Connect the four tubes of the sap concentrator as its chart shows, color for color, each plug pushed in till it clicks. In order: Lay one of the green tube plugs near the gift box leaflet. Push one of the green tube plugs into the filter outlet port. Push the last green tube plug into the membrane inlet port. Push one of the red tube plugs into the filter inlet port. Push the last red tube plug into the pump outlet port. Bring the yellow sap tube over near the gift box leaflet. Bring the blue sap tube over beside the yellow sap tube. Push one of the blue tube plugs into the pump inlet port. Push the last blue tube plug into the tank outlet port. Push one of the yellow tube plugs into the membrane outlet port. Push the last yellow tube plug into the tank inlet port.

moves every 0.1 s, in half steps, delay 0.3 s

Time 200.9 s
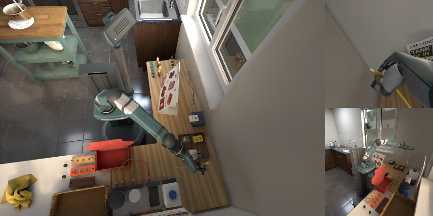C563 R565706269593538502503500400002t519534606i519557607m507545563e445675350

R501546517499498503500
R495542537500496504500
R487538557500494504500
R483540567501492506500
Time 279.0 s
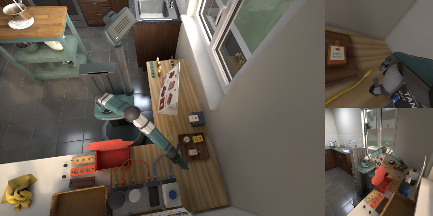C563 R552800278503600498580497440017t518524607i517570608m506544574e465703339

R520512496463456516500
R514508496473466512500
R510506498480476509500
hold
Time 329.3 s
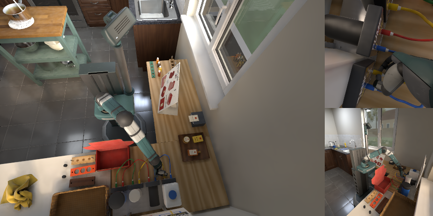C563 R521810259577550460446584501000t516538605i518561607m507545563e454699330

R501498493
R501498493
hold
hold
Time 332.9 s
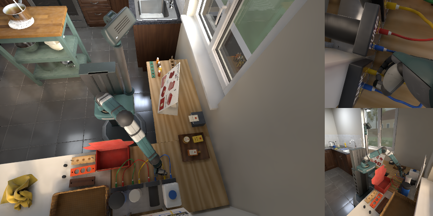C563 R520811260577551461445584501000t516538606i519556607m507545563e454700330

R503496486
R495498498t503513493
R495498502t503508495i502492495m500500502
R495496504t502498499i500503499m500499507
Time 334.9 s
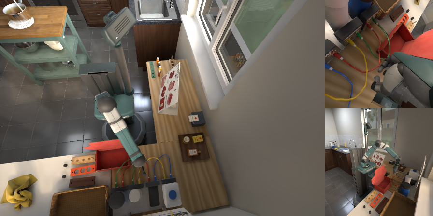C563 R473785285550584523414551501004t518532605i519560607m506543573e432675338

R425526537513496499500
R438524532511498500500
R453518523508498499500
R468512516506500499500
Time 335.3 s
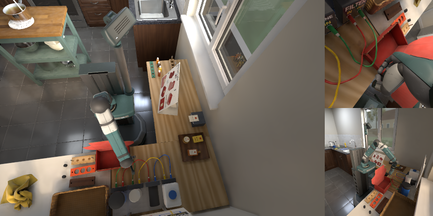C563 R453790293548580536414550503002t518534606i518559607m506543574e425673337

R485506511
hold
hold
hold
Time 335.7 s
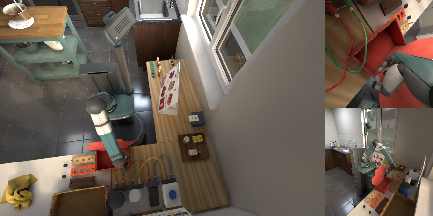C563 R445793297548578540414551505003t517533607i518561608m506543574e422673337

hold
hold
E492500
E470500
E438500
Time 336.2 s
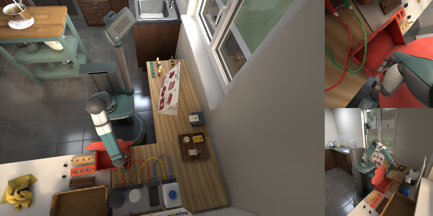C563 R445793297548578540414551505003t517533607i518561608m506543574e422673337

E405500
E378501
E363501
E362501
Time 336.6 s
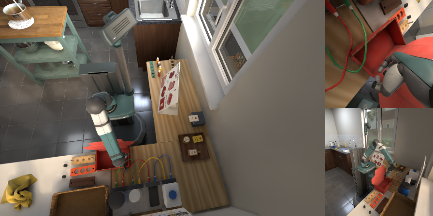C563 R445793297548578540414551505003t517533607i518561608m506543574e422673337

E375501
E401500
E437500
hold
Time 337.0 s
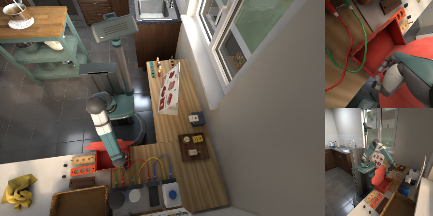C563 R445793297548578540414551505003t517533607i518561608m506543574e422673337

hold
hold
hold
hold
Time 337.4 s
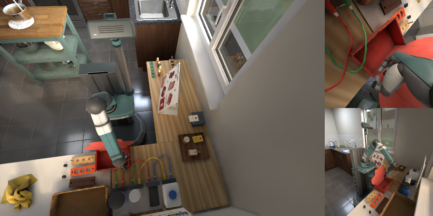C563 R445793297548578540414551505003t517533607i518561608m506543574e422673337

hold
R500476498500498500500
R501448496
R501424494498498498500
R501410492
R499398492498498498500
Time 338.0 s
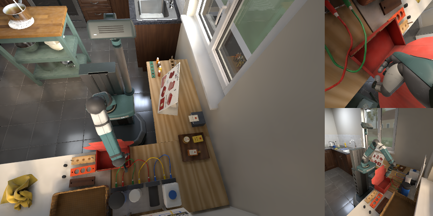C563 R445789297548578540414551505003t517533607i518561608m506543574e421671339

R499392490498498498500t500494500i499506500
R500390488495494495500t499486500i498514499
R500390484491490493500
R499392478482484487500
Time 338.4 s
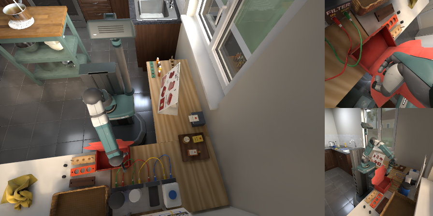C563 R446769295549578539415552502004t517533607i518561608m506543574e417664349

R500396472474476484500i500502500
R500408472472474484500
R500420474472474486500
R499440480477480491500
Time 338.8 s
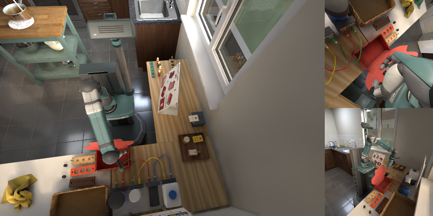C563 R446745291551578535419558489024t516520607i516574607m506543574e412660361

R500458486485486494500
R501478492492494497500
hold
hold
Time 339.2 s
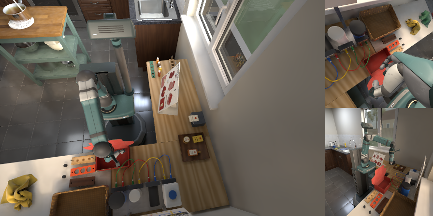C563 R446730286553580529429560465024t516520607i517574607m506543574e409658368

R500502500500500500500
hold
B500500504
B500500510
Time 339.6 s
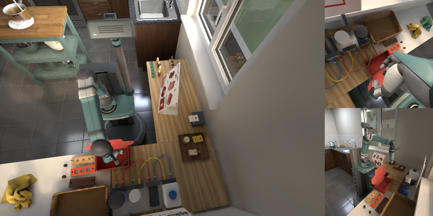C563 R447728285553580529430560462024t516520607i517574607m506543574e409658368

B500500518
B500500525
B500500532
B500500539
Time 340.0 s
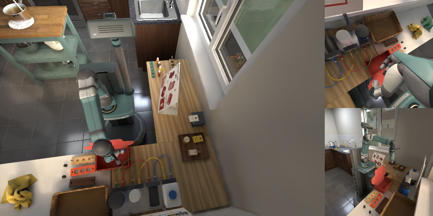C563 R450728286552580530431560460024t516520607i517574607m506543574e410658368

R502500500 B500500545
B500500551
B500500556
B500500562
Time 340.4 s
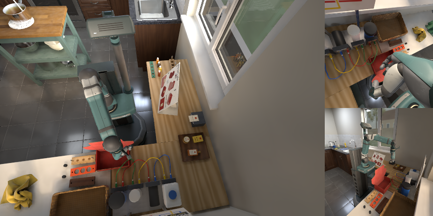C563 R462728293548580536436560453024t516520607i517574607m506543574e413658369

B500500567
R500498500500498500500 B500500571
B500500574
R500500500 B500500578
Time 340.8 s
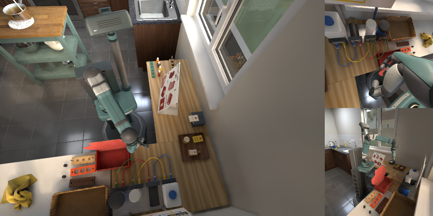C563 R481728306541580544445560442024t516520607i517574607m506543574e419658372

B500500581
B500500582
B500500583
B500500585
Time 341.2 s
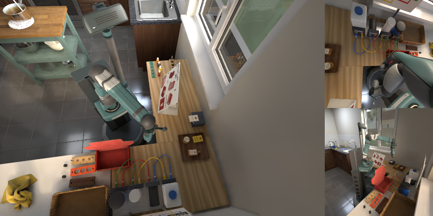C563 R500728326529580553461560430024t516520607i517574607m506543574e425658377

B500500585
B500500584
B500500583
B500500582
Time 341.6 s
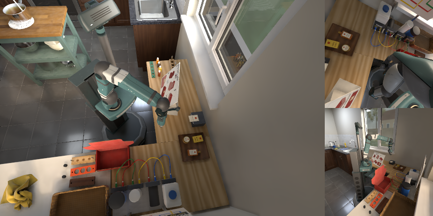C563 R515728354515580558480560423024t516520607i517574607m506543574e429658383

B500500579
B500500576
B500500572
B500500568
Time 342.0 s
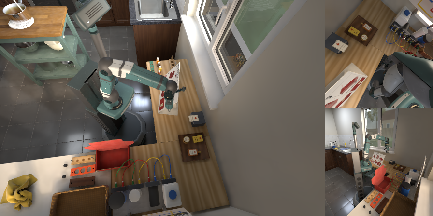C563 R523728383500580560499560420024t516520607i517574607m506543574e432658391

B500500563
B500500558
B500500553
B500500547
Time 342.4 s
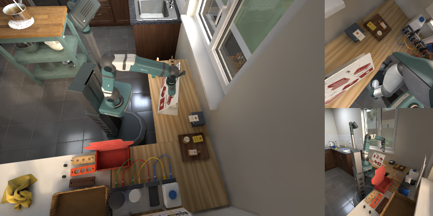C563 R524728408488580559516560422024t516520607i517574607m506543574e433658397

B500500540
B500500533
R500500498 B500500526
B500500520
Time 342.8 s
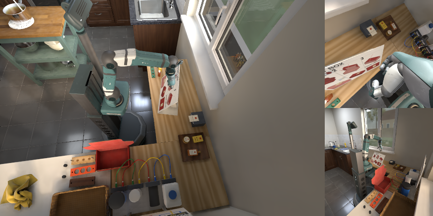C563 R521728426479580557527560425024t516520607i517574607m506543574e433658402

B500500513
R500500498500502500500
B497500501
B491500499
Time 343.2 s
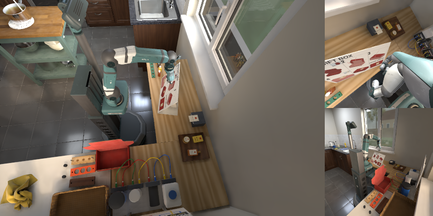C563 R519728433476580555532560427024t516520607i517574607m506543574e433658404

B483500499
B475500499
B467500500
B461500500
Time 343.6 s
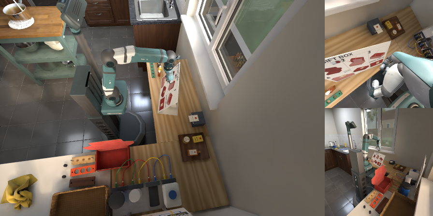C563 R516728433476580555531560427024t516520607i517574607m506543574e429658403

R498498500 B455500500
B450500500
B444500500
B440500500
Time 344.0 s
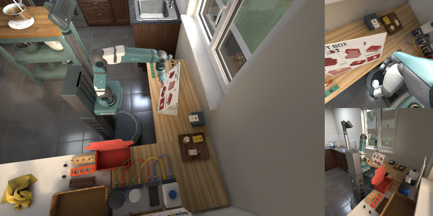C563 R499728432476580555531560427024t516520607i517574607m506543574e413658403

B436500500
B433500500
B430500500
B428500500
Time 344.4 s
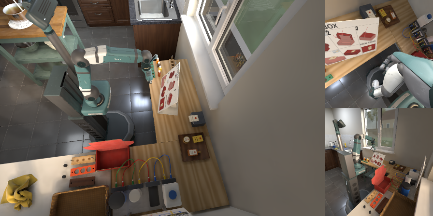C563 R473728431476580555531560427024t516520607i517574607m506543574e387658401

B428500500
B428500500
B429500500
B430500500
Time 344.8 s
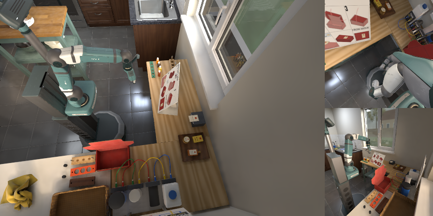C563 R443728429476580555531560427024t516520607i517574607m506543574e357658399

B432500500
B436500500
B440500500
B444500500
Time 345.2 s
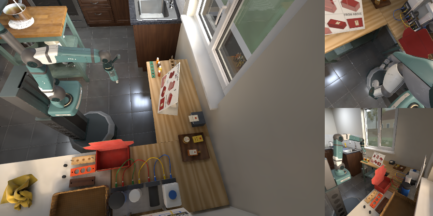C563 R412728427476580555531560427024t516520607i517574607m506543574e326658398

B449500500
B455500500
B462500500
B468500500
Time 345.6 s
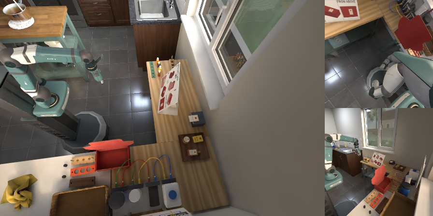C563 R387728426476580555531560427024t516520607i517574607m506543574e302658396

B475500500
B483500500
B490500500
hold
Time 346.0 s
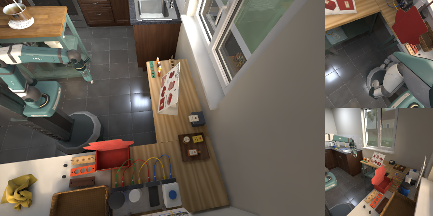C563 R373728425476580555531560427024t516520607i517574607m506543574e287658396

hold
hold
hold
hold
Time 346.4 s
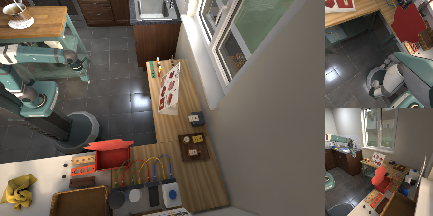C563 R371728425476580555531560427024t516520607i517574607m506543574e285658395

E495498
E474490
E442478
E409465
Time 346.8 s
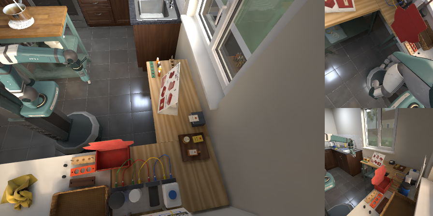C563 R371728425476580555531560427024t516520607i517574607m506543574e285658395

E387457
E381455
E394460
E424471
